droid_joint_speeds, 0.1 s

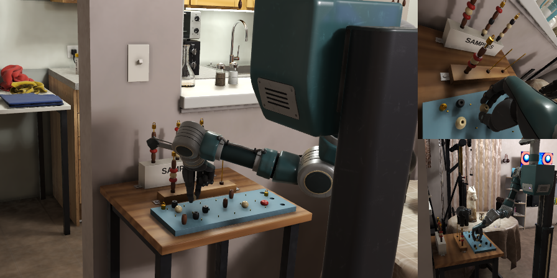R joints 20 1 -47 89 -25 -100 85, 496 9 56, 3 -3 -100, 72 -70 4, 13, tips 15 32 125, 24 60 126, 6 60 126, -10 40 62, -21 39 56. Torso joints 837. Base. Camera -636 639 574, 83 -49 -26, -50 -87 5

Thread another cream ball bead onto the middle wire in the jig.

[0.19, 0.29, 0.00, 0.36, 0.35, 0.05, -0.52, 1.00, 0.000, 0.000, 0.000, 0.000, 0.000, 0.000, 0.000, 0.000, 0.000, 0.001, 0.004, -0.014, 0.000, 0.000, 0.000, -0.001, 0.000, 0.000, 0.00]
